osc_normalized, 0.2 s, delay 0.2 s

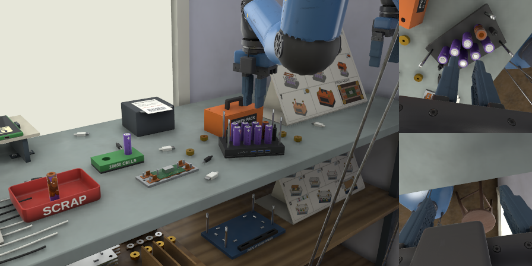R 351 -442 189, 0 0 -100, 0 -100 0, 94. L 420 17 130, 0 0 -100, -96 -28 0, 22. Base. Camera -272 706 417, 75 -56 -36, -60 -80 0

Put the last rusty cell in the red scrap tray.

[0.000, 0.000, 0.000, 0.000, 0.000, 0.000, -1.00, -0.008, -0.051, -0.057, 0.000, 0.000, 0.000, 0.53, 0.000, 0.000, 0.000]
